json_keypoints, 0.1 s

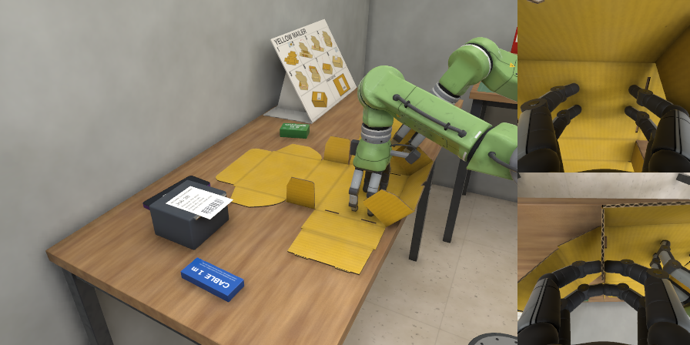R 484 -121 75, 50 0 -87, 0 100 1, 0, tips 18 -7 130, 18 7 130, -18 4 130, -18 -6 130. L 505 43 16, 1 -1 -100, 0 100 -1, 70, tips 18 43 145, 18 -43 145, -18 -43 145, -18 41 145. Base. Camera 322 805 512, 46 -75 -48, -87 -50 -5
{"right": {"points": [424.8, -121.1, 178.9, 484.3, -130.7, 74.6, 484.3, -110.7, 74.8], "thumb": [18.5, -7.4, 129.8], "index": [18.4, 6.8, 129.9], "middle": [-18.4, 4.2, 129.8], "ring": [-18.4, -6.2, 130.1]}, "left": {"points": [503.6, 43.8, 136.1, 505.1, 88.1, 15.8, 505.1, -2.2, 16.4], "thumb": [18.3, 43.1, 144.9], "index": [18.4, -43.2, 145.1], "middle": [-18.4, -42.6, 145.4], "ring": [-18.4, 41.5, 145.0]}, "base": [0.0, 0.0, 0.000]}

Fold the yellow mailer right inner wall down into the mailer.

{"right": {"points": [451.7, -121.8, 168.6, 511.8, -131.6, 64.7, 511.8, -111.6, 64.7], "thumb": [18.4, 1.1, 124.1], "index": [18.4, -8.0, 121.0], "middle": [-18.4, -10.1, 120.1], "ring": [-18.4, 8.7, 119.9]}, "left": {"points": [500.9, 45.0, 121.2, 501.0, 82.5, 1.2, 500.3, 7.5, 1.2], "thumb": [18.3, 43.4, 144.9], "index": [18.4, -30.7, 145.4], "middle": [-18.4, -42.9, 145.6], "ring": [-18.4, 29.5, 145.0]}, "base": [0.0, 0.1, 0.000]}
